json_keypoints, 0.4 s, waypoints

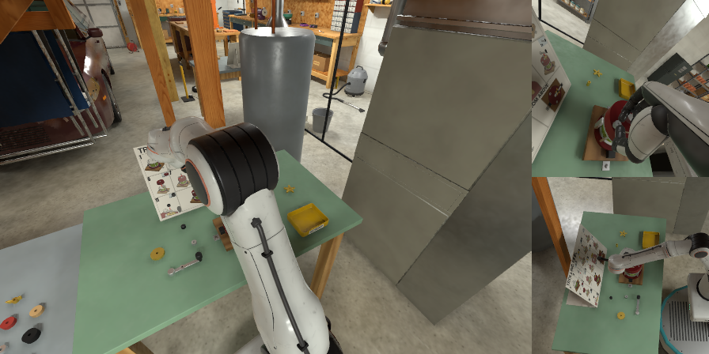R 576 -101 137, -2 -3 -100, -42 -91 4, 1, tips 22 51 154, 26 82 157, 10 63 91, -15 60 81, -31 59 73. Base. Camera 11 110 722, 64 -43 -63, -56 -83 0
{"arm": {"points": [578.4, -97.3, 257.3, 580.7, -91.6, 137.0, 571.9, -110.4, 137.8], "thumb": [22.4, 50.5, 153.6], "index": [25.5, 81.7, 157.1], "middle": [9.5, 63.5, 90.6], "ring": [-14.6, 60.1, 80.5], "little": [-31.0, 59.2, 73.3]}, "base": [0.0, 0.0, 0.000]}

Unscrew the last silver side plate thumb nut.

{"arm": {"points": [577.9, -101.6, 255.9, 574.7, -96.2, 135.6, 582.4, -115.1, 136.3], "thumb": [25.2, 57.6, 150.8], "index": [27.5, 72.7, 152.5], "middle": [9.5, 63.4, 90.1], "ring": [-15.0, 60.4, 79.8], "little": [-30.4, 59.3, 73.0]}, "base": [0.0, -0.3, -0.001]}
